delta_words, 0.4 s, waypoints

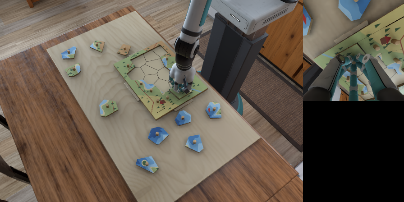R 116 856 608, 0 100 1, -63 0 77, 7, tips 0 -11 147, 11 -3 147, 7 10 147, -6 10 148, -11 -4 147. Base. Camera 907, -1 85 53, 100 1 0

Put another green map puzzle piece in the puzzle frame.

R right 1 down 8 near 1 close 7t501509495i493503496m493492494r509487491l508503496 B500500500
